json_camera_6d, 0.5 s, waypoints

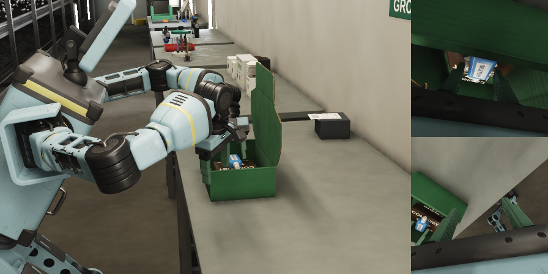R 27 86 1458, 4 87 50, -53 44 -73, 80. L 89 62 1775, 10 96 -26, 99 -7 10, 52. Base. Camera 635, -3 -96 -29
{"right": {"position": [0.027, 0.086, 1.458], "rotation": [0.848, 0.235, -0.474, -0.528, 0.440, -0.727], "gripper": 0.080}, "left": {"position": [0.089, 0.062, 1.775], "rotation": [-0.078, 0.271, 0.959, 0.992, -0.072, 0.101], "gripper": 0.052}, "base": [0.000, 0.000, 0.000]}

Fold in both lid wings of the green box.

{"right": {"position": [0.100, 0.042, 1.456], "rotation": [0.573, 0.452, -0.684, -0.818, 0.372, -0.439], "gripper": 0.050}, "left": {"position": [0.078, 0.006, 1.761], "rotation": [-0.060, 0.288, 0.956, 0.992, -0.086, 0.088], "gripper": 0.052}, "base": [0.001, 0.000, 0.000]}
